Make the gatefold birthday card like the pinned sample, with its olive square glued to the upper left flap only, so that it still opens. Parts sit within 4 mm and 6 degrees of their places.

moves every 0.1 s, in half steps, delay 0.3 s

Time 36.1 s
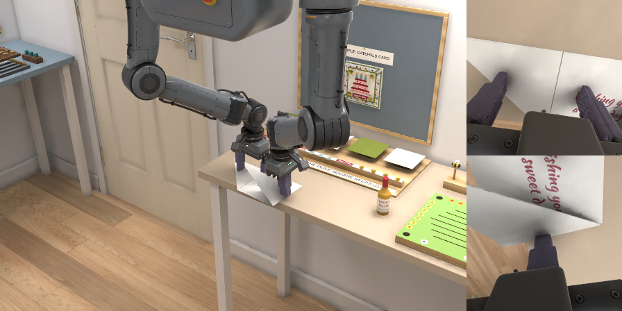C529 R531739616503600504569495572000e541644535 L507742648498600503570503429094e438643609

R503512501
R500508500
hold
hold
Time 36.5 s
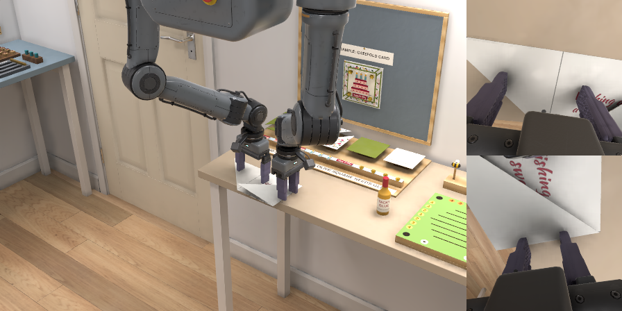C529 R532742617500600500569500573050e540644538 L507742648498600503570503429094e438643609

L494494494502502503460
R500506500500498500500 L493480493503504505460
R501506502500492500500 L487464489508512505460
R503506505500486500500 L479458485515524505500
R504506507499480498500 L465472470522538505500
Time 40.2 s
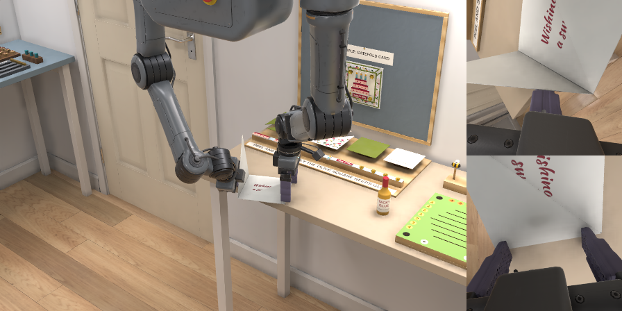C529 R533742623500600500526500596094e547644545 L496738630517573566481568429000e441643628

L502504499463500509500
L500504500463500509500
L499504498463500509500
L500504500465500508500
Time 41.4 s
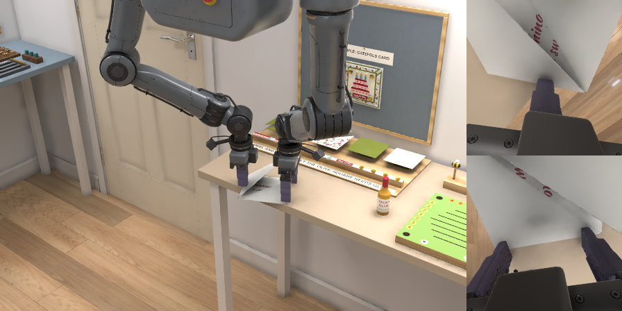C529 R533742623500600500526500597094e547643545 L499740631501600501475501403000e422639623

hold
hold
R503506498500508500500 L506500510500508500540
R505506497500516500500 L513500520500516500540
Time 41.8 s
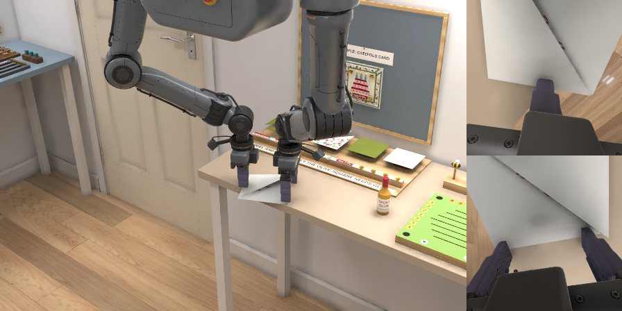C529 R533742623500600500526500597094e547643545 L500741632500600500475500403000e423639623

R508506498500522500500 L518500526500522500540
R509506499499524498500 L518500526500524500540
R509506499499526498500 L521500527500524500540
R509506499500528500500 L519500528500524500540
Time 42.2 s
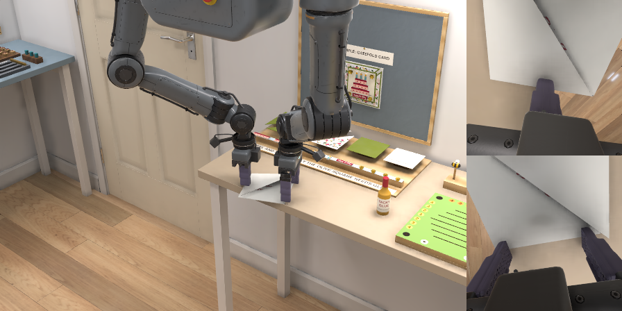C529 R534742623499600500535500594094e546644544 L502741636500600500465500406000e425640626

R508506498500528500500 L521500527500526500540
R506506499499526498500 L521500527500526500540
R504506500499524498500 L522500524500522500539
R505506501500520500500 L517500520498518501500
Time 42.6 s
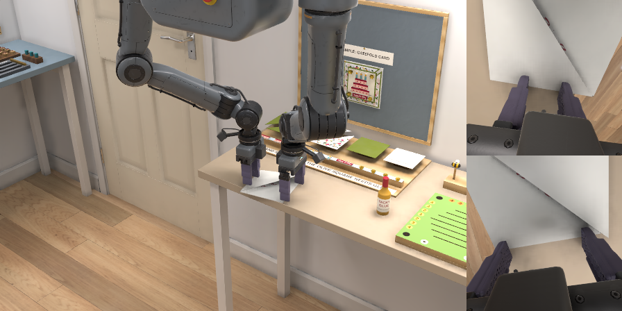C529 R536742623499600500552500585094e544644544 L507741642500600500448500415055e430641631

R504500502500512500500 L509500511500510500500
R500496504
R498496504 L499500498
hold
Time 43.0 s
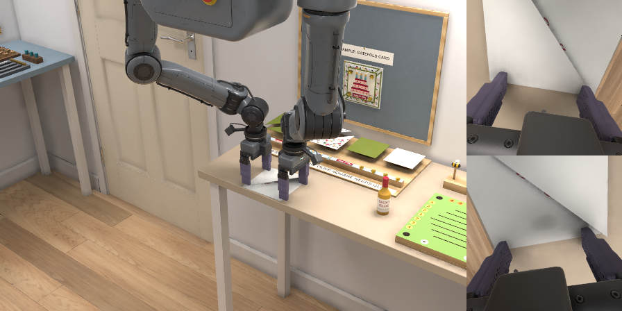C529 R537742624500600500563500578094e543644544 L510741647500600500437500422094e435641635

R500504500 L500506500
R500510500 L500510500
R500512500 L500512500
R500516500 L500516500500500500500
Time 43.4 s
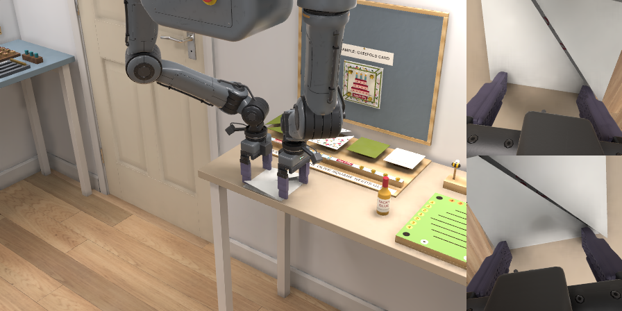C529 R537742625500600500563500577094e542644545 L510742646500600500437500422094e435641635

L500518500
R499516498500498500460 L500518500500500500460
R499516498500498500460 L499518498500500500460
R499516498500498500460 L499518498500500500460
hold
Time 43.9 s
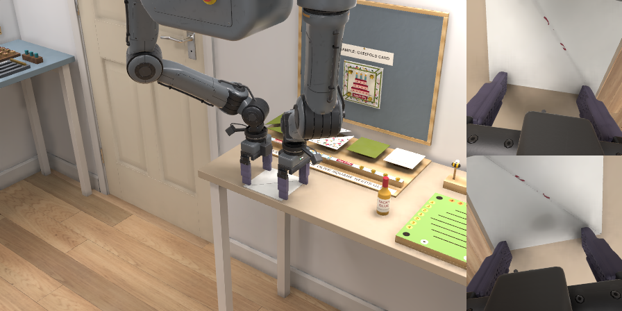C529 R537742625500600500563500577094e543643545 L510742647500600500437500422094e435641635

R498516497500498500460
R498516492500500500460 L497518495500500500460
R498516492500500500460 L496518493500500500460
R498516492500500500460 L496518493500500500460
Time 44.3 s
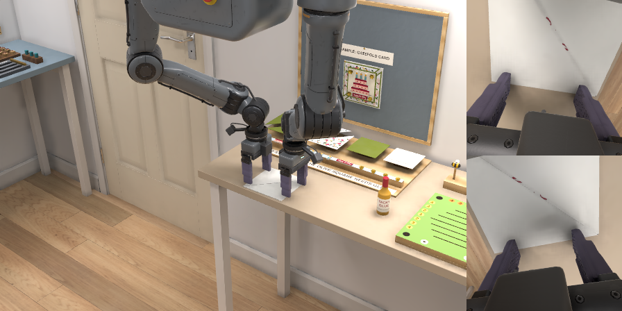C529 R537742626500600500563500578058e543643546 L511742647500600500437500422072e436641635

R498516492500500500460 L496518493500500500460
R500516493500500500464 L494518494500500500471
R500516493
hold
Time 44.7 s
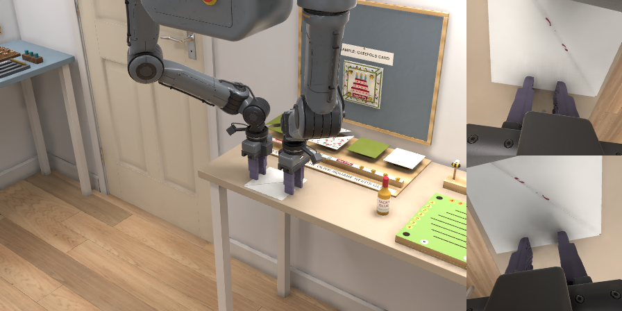C529 R537742625500600500563500577022e542643546 L511742647500600500437500422013e436641635

R499514491 L495516496
R499504491 L495506496
R499488491 L495490496
R500458493 L495460496
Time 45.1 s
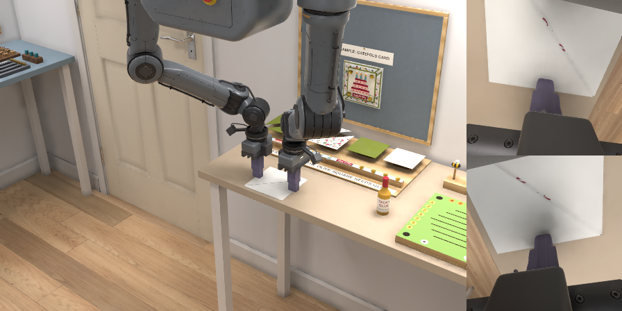C529 R537742626500600501563500577000e542644546 L511742647500600500437500422000e436641635

R500430500 L502432499
R501418502 L502422503
R500414500 L500426500
R500416500 L500444500
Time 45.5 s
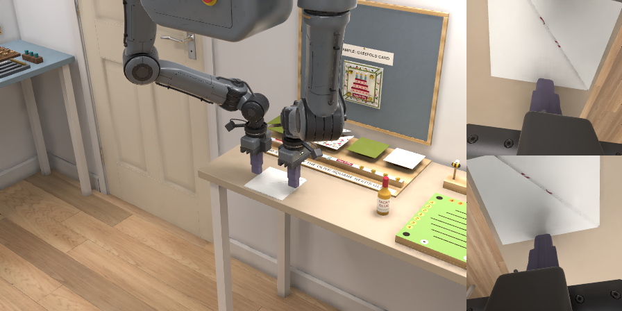C529 R537736624500600500563500577000e543644543 L510736646500600500437500422000e433641634

R500424500 L500466500
R500444500 L500484500
R500466500
R500484500
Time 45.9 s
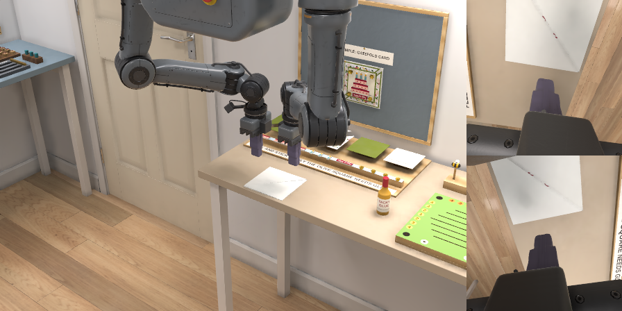C529 R537715625500600500563500577000e544644535 L510721646500600500437500422000e430641625

hold
hold
hold
hold
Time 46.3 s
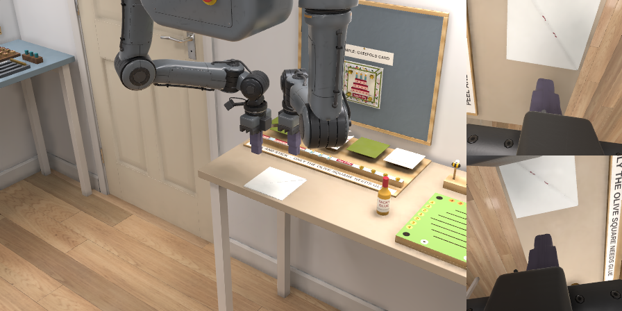C529 R537710625500600500563500577000e544644535 L510720646500600500437500422000e430641625

hold
R502502503
hold
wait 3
B507497500
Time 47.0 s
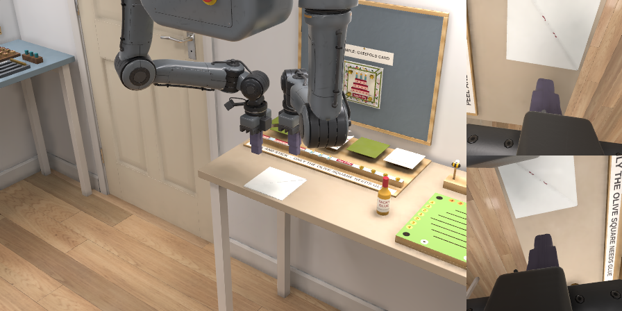C529 R537710625500600500563500577000e544644535 L510720646500600500437500422000e430641625

B519491501
B532485501
B542480501
L502500503 B549476501
B552474502
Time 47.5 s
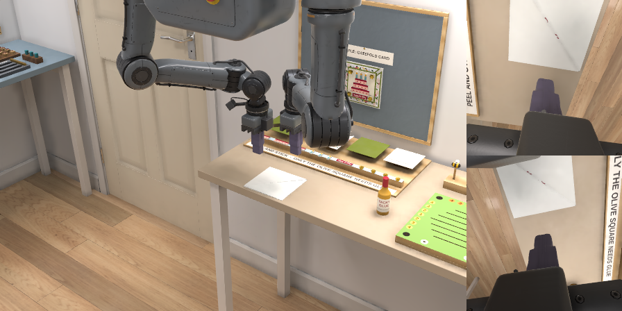C529 R542711627500600500563500578000e552644539 L515721649500600500437500422000e438641628

B552475502
B549477501
B541480501
L499500498 B531485501
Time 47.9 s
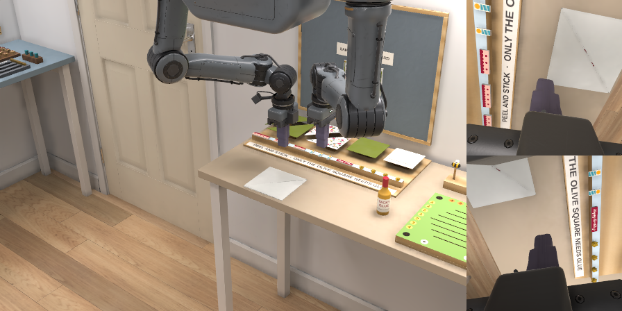C529 R564711638500600500563500578000e574644549 L537720659500600500438500422000e460641638

B518491501
hold
hold
hold
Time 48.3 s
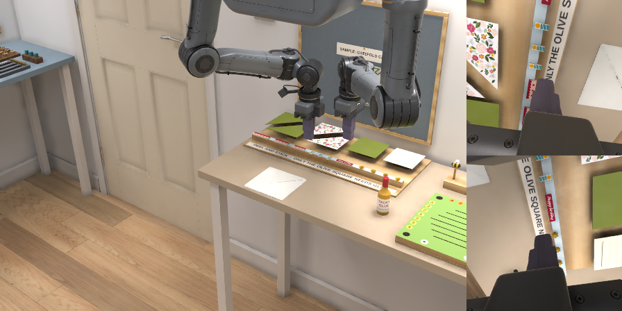C529 R581710646500600500563500578000e589644556 L554720667500600500438500422000e475641645

hold
hold
hold
R504498484500500500540 L494502513500492500540
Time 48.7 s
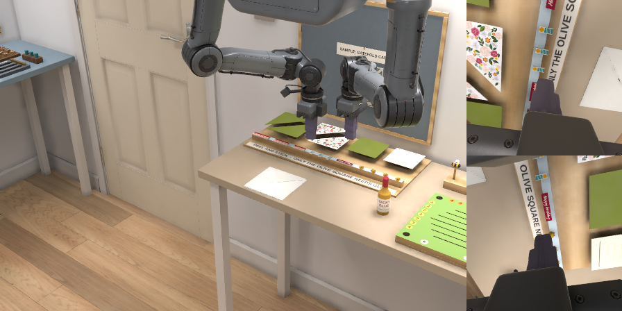C529 R581711646500600500563500578000e589644556 L554720667500600500438500422000e474641645

R510496463500500500540 L489504528500484500540
R519496435500500500540 L485504540500476500540
R524494413500500500540 L480506552500470500540
R528492401500502500537 L479506557500468500540
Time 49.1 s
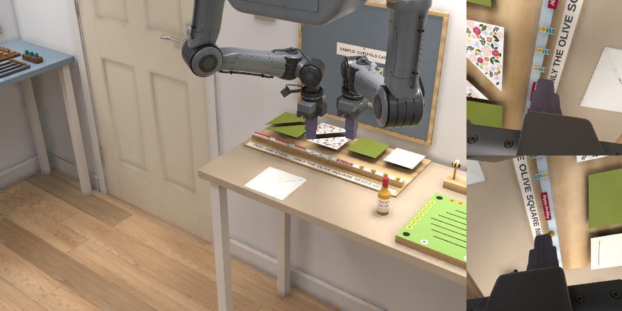C529 R581710644500600500563500578000e589643552 L553721669500600500441500419000e474641644

R527492399 L477506559500466500540
R529492398 L478506560500466500540
R529492398 L479506557500466500540
R528492401 L478506560500466500540
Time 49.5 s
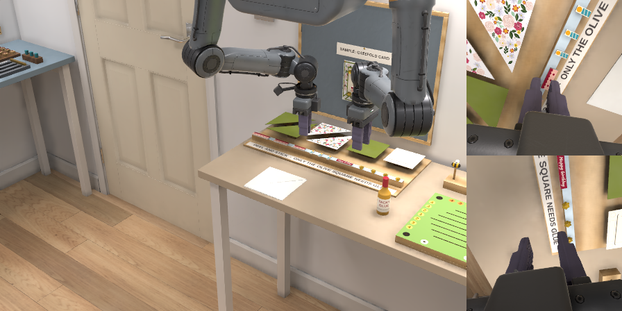C529 R587708624500600501563500578049e588639532 L549722681500600500461500408026e476642643

R525494407 L478506560503468501532
R520496429 L477506559503468501500
R512496455 L476506557500468500500
R506498480 L483504548500472500500
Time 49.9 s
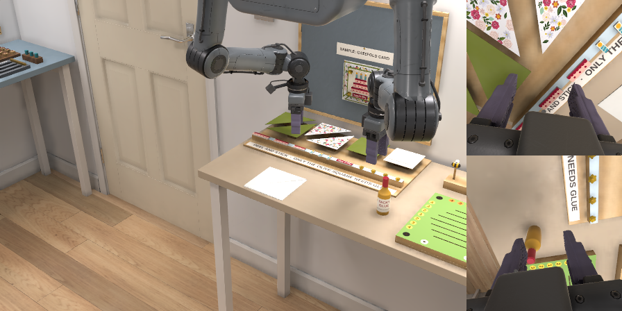C529 R593707602499600501563500578050e581629513 L544723694500600499486499401084e479642644

L489502535500480500500
L493502516
L499500505
hold
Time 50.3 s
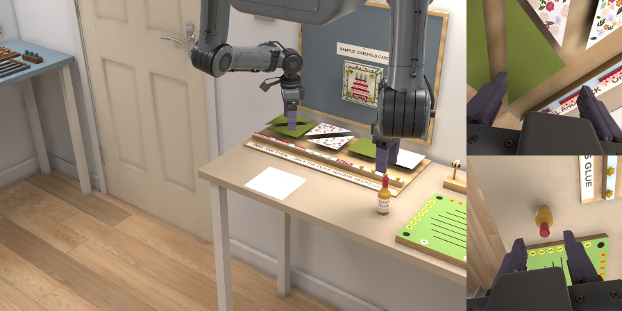C529 R595706594500600501563500578050e578625508 L540724704500600500506500400094e481643646

hold
L500514500
L500530500501498502500
L499538503
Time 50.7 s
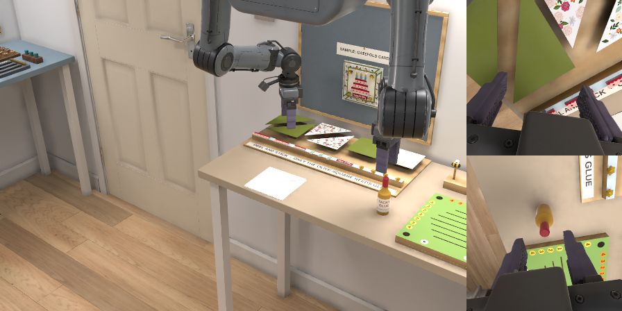C529 R595706594500600500563500578050e578625508 L539725706500600500510500400094e482643646

L499540503
L503534501
L507522500
L514510501
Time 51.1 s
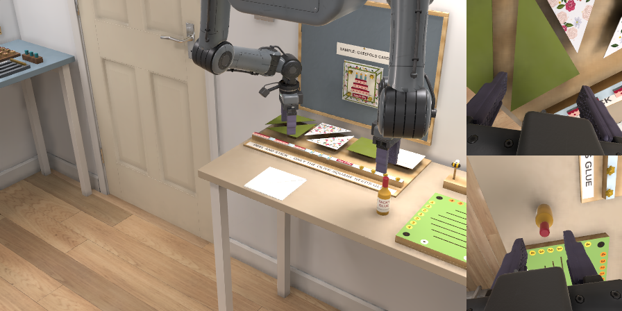C529 R595706594500600500563500578050e578625508 L539732707499600500511500401094e482642651

L520502502
L521500499
L518500498
hold
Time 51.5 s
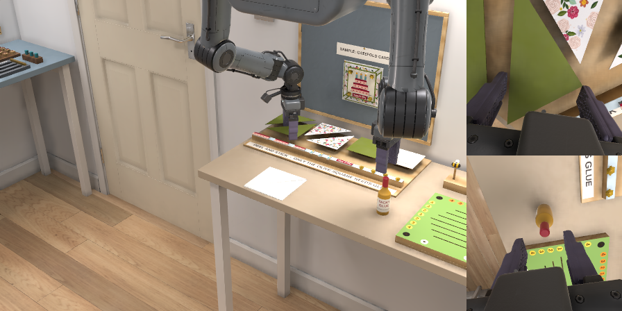C529 R595706594500600500563500578050e578625508 L542735707500600500511500401094e484642653

hold
L500500500500500500496
hold
hold
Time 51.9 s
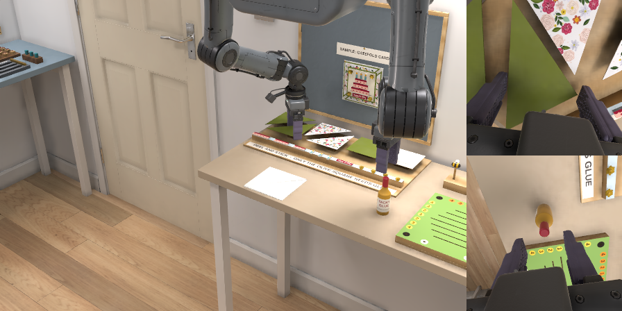C529 R595706594500600500563500578050e578625508 L544735707500600500511500401094e485642654

hold
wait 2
L499486498
L499472494
L497460483
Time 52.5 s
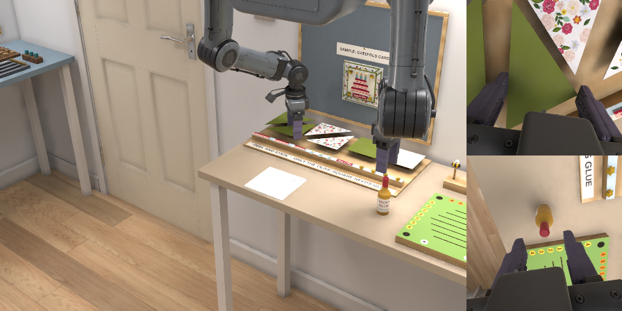C529 R595706594500600500563500578050e578625508 L544735707500600500511500401091e485642654

L492456467
L487468440
L479486416
L477498401
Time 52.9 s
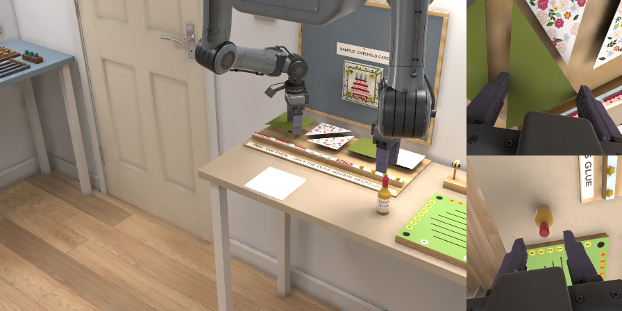C529 R596706594500600500563500578050e578625508 L544727703500600500511500401091e482643647

L475500398500498500500
L477500397
L476502395
L476504395
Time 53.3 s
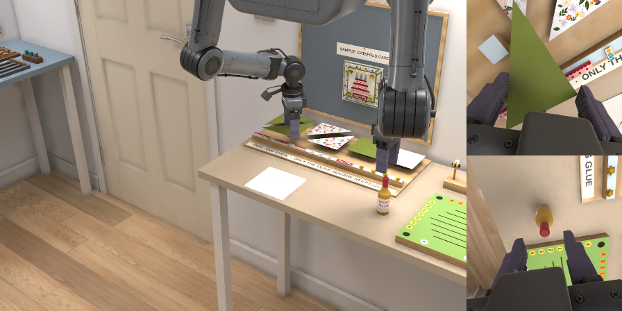C529 R595706594500600500563500578050e578625508 L539725683500600500512501401091e470641635

L475506398
L477510401
L479516405500498500500
L480520407
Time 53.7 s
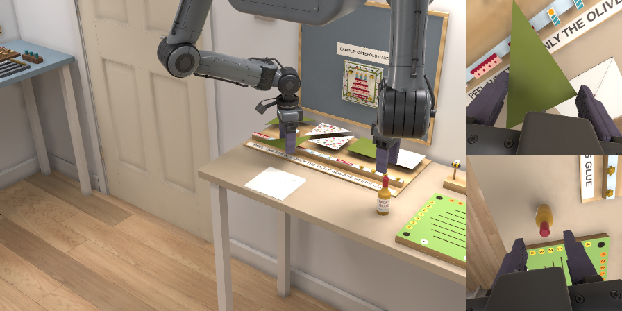C529 R595706594500600500563500578050e578625508 L534726660500600501512501401091e456635633

L479524408
L481524411
L482522417
L486518438
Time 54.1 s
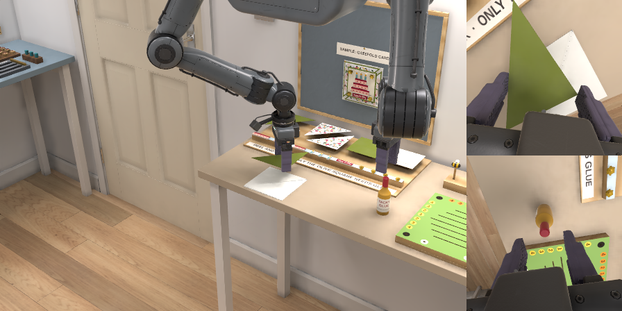C529 R595706594500600500563500578050e578625508 L530729641500600501513501401091e450632637

L490512461
L496504482
hold
hold
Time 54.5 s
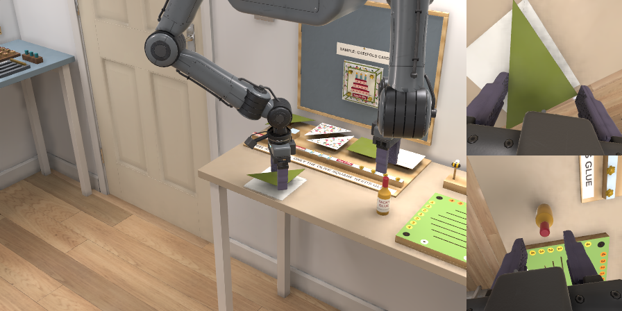C529 R595706594500600500563500578050e578625508 L526734625500600501513501401091e450632640

hold
L501512502
L501524502
L503526501
L500524500
